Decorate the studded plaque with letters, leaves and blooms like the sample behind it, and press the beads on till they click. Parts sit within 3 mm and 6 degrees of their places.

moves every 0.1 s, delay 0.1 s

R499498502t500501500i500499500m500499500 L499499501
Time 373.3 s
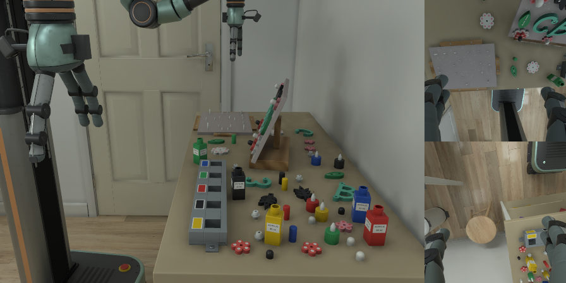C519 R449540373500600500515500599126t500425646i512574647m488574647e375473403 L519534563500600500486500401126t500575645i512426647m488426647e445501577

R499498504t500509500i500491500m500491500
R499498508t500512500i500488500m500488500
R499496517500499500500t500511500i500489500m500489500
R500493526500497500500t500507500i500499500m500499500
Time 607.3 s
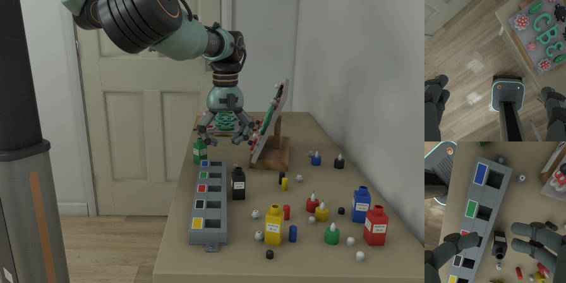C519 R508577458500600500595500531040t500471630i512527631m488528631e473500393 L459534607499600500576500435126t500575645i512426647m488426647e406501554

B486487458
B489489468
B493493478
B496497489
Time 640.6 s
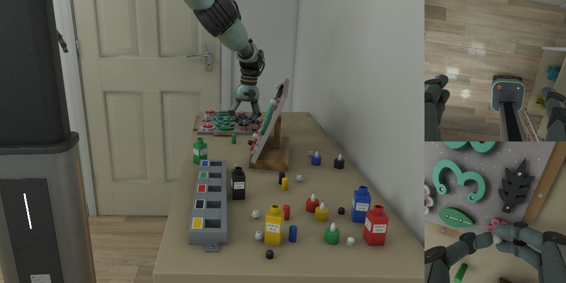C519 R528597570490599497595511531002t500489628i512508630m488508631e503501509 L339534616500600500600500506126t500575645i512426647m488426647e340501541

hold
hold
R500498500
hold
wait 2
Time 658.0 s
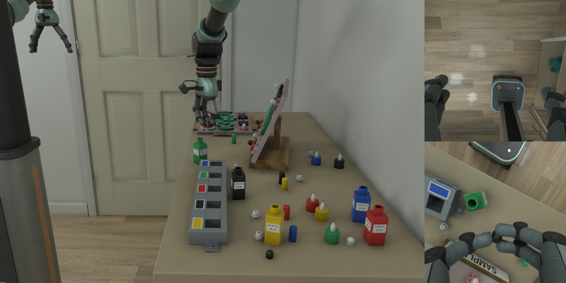C519 R493580516500600500453500588003t500488629i512508630m488508630e508469452 L338534618500600500600500493126t500575645i512426647m488426647e334501541

B528536544
B523528534
B515518523
B506507510
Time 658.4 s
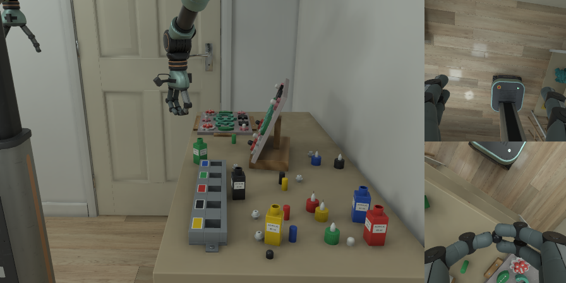C519 R472580541500600499442501582003t500488629i512508630m488508630e494468483 L306534624500600499600500505126t500575645i512426647m488426647e310501548

hold
hold
hold
hold
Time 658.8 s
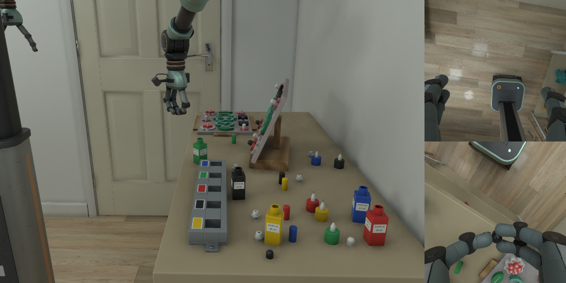C519 R472580542500600500442500581003t500488629i512508630m488508630e492468487 L306533623500600500600500506126t500575645i512426647m488426647e307501548

hold
hold
hold
L501498497
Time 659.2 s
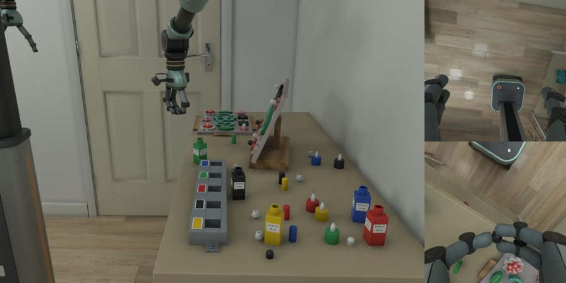C519 R471580543500600500442500581003t500488629i512508630m488508630e492469487 L305534624500600499600500506126t500575645i512426647m488426647e307501549

hold
hold
R503500503500502500500
R508502508499504499500
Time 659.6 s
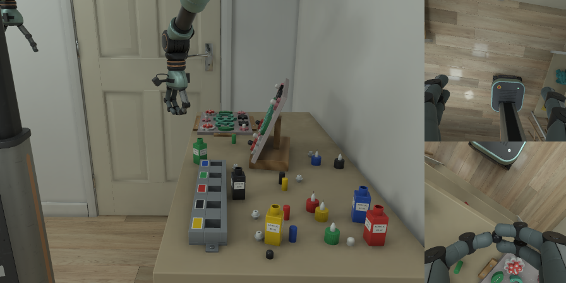C519 R472580543500600500442500581003t500488629i512508630m488508630e492469487 L306534624500600500600500506126t500575645i512426647m488426647e307501549

R517506515499506499500
R525510522498508499500
R533514532498510498500
R537516540498512498500
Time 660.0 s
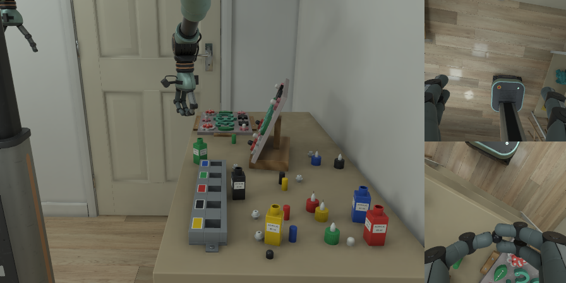C519 R480584550501600497450503587003t500488629i512508630m488508630e489476487 L305534624500600500600500506126t500575645i512426647m488426647e307501549

R535516543498512498500
R528514541498511498500
R519512534499509498500
R512511524499507498500
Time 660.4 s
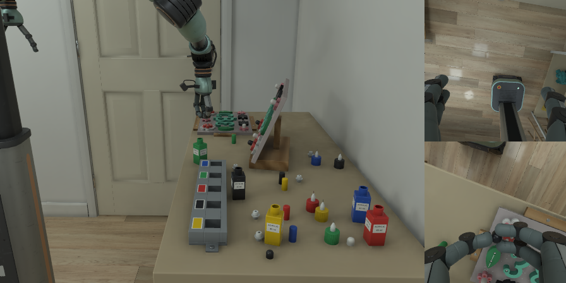C519 R494591568501600494465506593003t500488629i512508630m488508630e478495499 L305534624500600500600500506126t500575645i512426647m488426647e307501549

R506509512
R502507504
R500504500
hold
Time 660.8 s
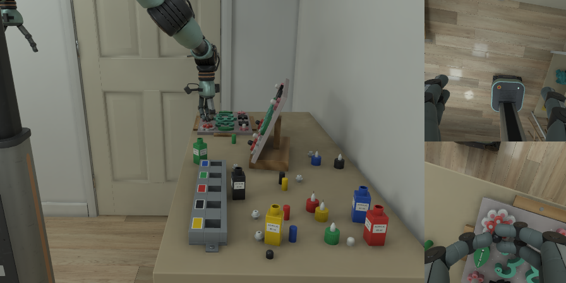C519 R496595573502600493469508595003t500488629i512508630m488508630e472500509 L305534624500600500600500506126t500575645i512426647m488426647e307501549

hold
hold
hold
hold
hold
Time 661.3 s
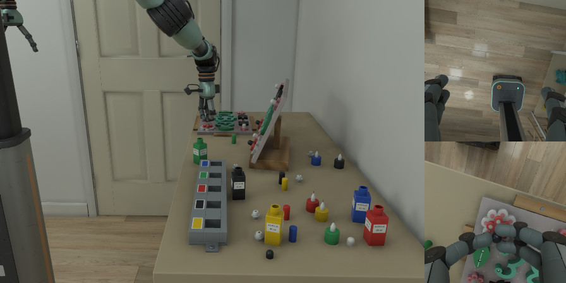C519 R496595573503600493469508595003t500488629i512508630m488508630e472501509 L305534624500600500600500506126t500575645i512426647m488426647e307501549

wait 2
R499500500504500501500
R499501500507500503500
R500502499506500502500
R500502499
